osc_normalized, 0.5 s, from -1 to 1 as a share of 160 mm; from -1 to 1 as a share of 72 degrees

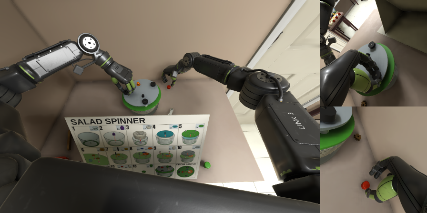R 620 38 45, 0 0 -100, 54 84 0, 35, tips 15 22 125, 24 72 126, 6 72 125, -10 40 66, -21 39 60. L 437 228 141, 1 0 -100, 16 99 0, 18, tips 16 -30 125, 24 -64 126, 6 -62 125, -10 -43 56, -22 -42 51. Base. Head 9 56. Camera 94 12 564, 55 8 -83, 15 -99 0

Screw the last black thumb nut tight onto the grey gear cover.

[0.000, 0.000, 0.000, 0.000, 0.000, 0.000, 0.26, 0.000, 0.000, 0.000, 0.000, 0.000, 0.000, 0.000, 0.000, 0.000, 0.000, 0.000, 0.000, 0.000, 0.000, 0.000, 0.001, -0.001, 0.043, 0.000, 0.000, 0.000, 0.94, 0.000, -0.013, -0.006, -0.006, 0.006, 0.000, -0.005, 0.008, -0.001, 0.000, 0.000, 0.000, 0.000, 0.000, 0.000, 0.000, 0.000, 0.000, 0.000, 0.000]
